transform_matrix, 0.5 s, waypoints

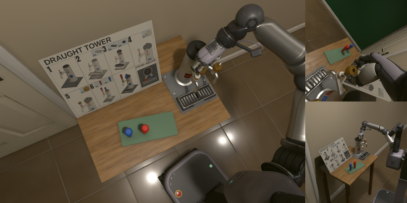R 500 -99 1080, 0 0 -100, 11 99 0, 25, tips 13 20 104, 21 58 105, 5 57 105, -8 36 47. Base. Camera 371 255 1668, 21 -24 -95, -60 -80 7
matrix: -0.994 0.112 -0.001 0.500 0.112 0.994 0.004 -0.099 0.001 0.004 -1.000 1.080; gripper: 0.025; thumb: 0.013 0.020 0.104; index: 0.021 0.058 0.105; middle: 0.005 0.057 0.105; ring: -0.008 0.036 0.047
base: 0.000 0.000 0.000

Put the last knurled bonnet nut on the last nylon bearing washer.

matrix: -0.997 0.079 -0.001 0.501 0.079 0.997 0.004 -0.103 0.002 0.004 -1.000 1.081; gripper: 0.010; thumb: 0.014 0.032 0.101; index: 0.019 0.051 0.104; middle: 0.005 0.052 0.103; ring: -0.008 0.037 0.046
